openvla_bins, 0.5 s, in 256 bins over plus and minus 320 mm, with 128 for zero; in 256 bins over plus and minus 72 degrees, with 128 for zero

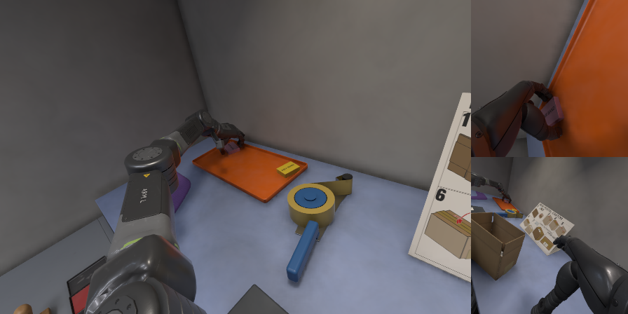R 455 259 -233, 1 62 79, 15 -78 61, 96, tips 14 -27 114, 21 121 114, 4 121 116, -13 122 112, -28 116 93. L -16 -38 926, 4 58 82, -84 45 -28, 65, tips 15 -7 125, 24 -86 126, 6 -87 125, -10 -40 66, -21 -39 60. Base. Head 64 24. Camera 1239, -21 -85 -49

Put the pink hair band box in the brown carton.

128 128 128 128 128 128 255 128 128 128 128 128 128 128 128 128 128 128 128 128 128 128 128 128 128 128 128 128 113 128 123 128 128 133 128 128 132 128 128 128 128 128 128 128 128 128 128 128 128
